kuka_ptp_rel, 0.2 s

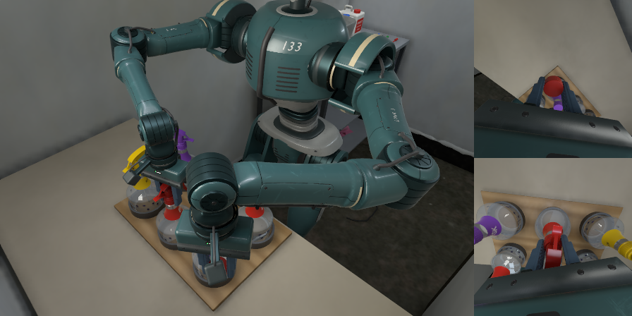R joints 95 13 -104 85 -85 78 52, 471 -9 162, 1 -1 -100, 33 -94 1, 32. L joints 86 40 -75 77 -95 101 72, 549 255 249, 0 -1 -100, 58 -81 0, 32. Torso joints 436. Base. Camera 730 486 748, -53 -54 -65, -70 71 -1

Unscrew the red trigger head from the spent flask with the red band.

R: PTP_REL {A1 -0.31, A2 0.22, A3 0.35, A4 0.19, A5 -0.35, A6 0.29, A7 -23.94}
R: GRIP(0.0)
L: PTP_REL {A1 -0.08, A2 0.01, A3 -0.03, A4 0.06, A5 -0.04, A6 -0.08, A7 0.04}
L: GRIP(0.0)
SET_torso({t1 0.9})
